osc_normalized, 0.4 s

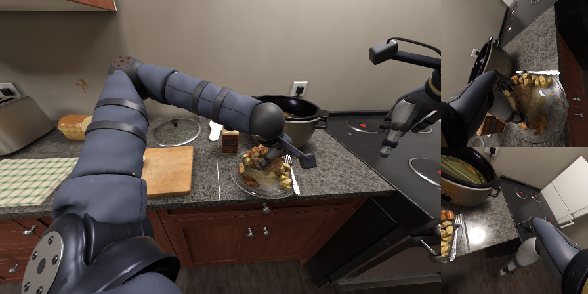R 575 -34 239, 0 0 -100, 100 0 0, 96, tips 15 -12 123, 21 106 124, 4 106 125, -13 107 122, -28 104 102. L 498 179 107, 12 23 -96, -98 20 -7, 63, tips 15 -1 125, 21 -79 125, 4 -79 125, -13 -85 122, -28 -77 109. Camera 116 57 430, 60 53 -60, 66 -75 0

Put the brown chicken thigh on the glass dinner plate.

[0.000, 0.000, 0.000, 0.000, 0.000, 0.000, -1.00, 0.000, 0.000, 0.000, 0.000, 0.000, 0.000, 0.000, 0.000, 0.000, 0.000, 0.000, 0.000, 0.000, 0.000, 0.000, 0.010, -0.016, -0.004, 0.000, 0.000, 0.000, -0.01, 0.000, 0.000, 0.000, 0.000, 0.000, 0.000, 0.000, 0.000, 0.000, 0.000, 0.000, 0.000, 0.000, 0.000, 0.000]
